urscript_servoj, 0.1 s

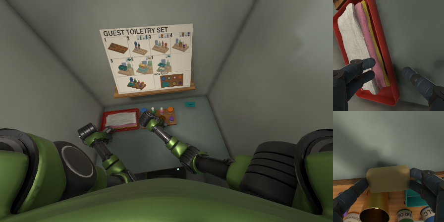R joints -48 13 81 -37 -114 -57, 426 61 874, 11 2 -99, -14 99 0, 65, tips 0 -41 145, 12 42 147, -12 42 147. L joints 43 -11 113 -7 -106 -61, 361 417 894, 51 -15 -85, -82 23 -53, 43, tips 0 31 146, 12 -29 146, -12 -30 147. Torso joints 722. Base. Head 0 60. Camera 99 2 1711, 50 0 -87, 0 -100 0
servoj([-0.8400, 0.2294, 1.4196, -0.6394, -1.9891, -0.9993]) # right
rq_move(123) # right
set_thumb([0.000, -0.041, 0.145]) # right
set_index([0.012, 0.042, 0.147]) # right
set_middle([-0.012, 0.042, 0.147]) # right
servoj([0.7573, -0.1939, 1.9693, -0.1262, -1.8439, -1.0663]) # left
rq_move(167) # left
set_thumb([0.000, 0.031, 0.146]) # left
set_index([0.012, -0.029, 0.146]) # left
set_middle([-0.012, -0.030, 0.147]) # left
set_torso([0.722])
set_base([0.000, 0.000, 0.0000])
set_head([0.0015, 1.0509])

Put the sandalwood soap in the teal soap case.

servoj([-0.8906, 0.3238, 1.2978, -0.6130, -1.9945, -0.9363]) # right
rq_move(152) # right
set_thumb([0.000, -0.032, 0.145]) # right
set_index([0.012, 0.034, 0.147]) # right
set_middle([-0.012, 0.034, 0.146]) # right
set_thumb([0.000, 0.032, 0.146]) # left
set_middle([-0.012, -0.030, 0.146]) # left
set_base([0.000, 0.000, -0.0005])
set_head([0.0040, 1.0507])
